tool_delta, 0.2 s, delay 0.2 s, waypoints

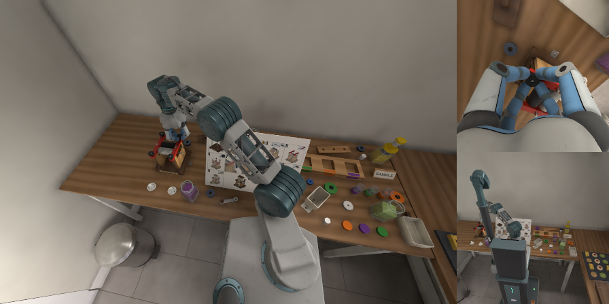R -240 610 523, 0 100 0, -44 0 -90, 20, tips 0 -20 156, 19 0 156, 0 19 155, -19 0 156. Base. Head 10 55. Camera 767, 0 82 57, 100 0 0

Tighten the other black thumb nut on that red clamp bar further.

R500501499500500556483t500524485i463500473m500465475r536500473
